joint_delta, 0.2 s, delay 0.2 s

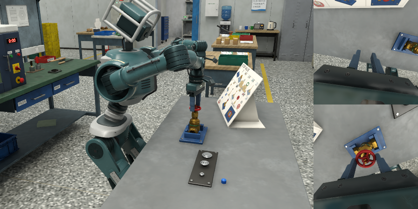R joints 115 15 -106 109 -69 75 -78, 356 1 968, 0 0 -100, -24 -97 0, 56. L joints 120 71 -103 129 -73 96 -122, 329 271 1011, 0 0 -100, 0 -100 0, 32. Torso joints 352. Base. Camera 557 -1316 1434, -27 91 -32, 96 28 -1

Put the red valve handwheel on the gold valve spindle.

R499500500501499499501513
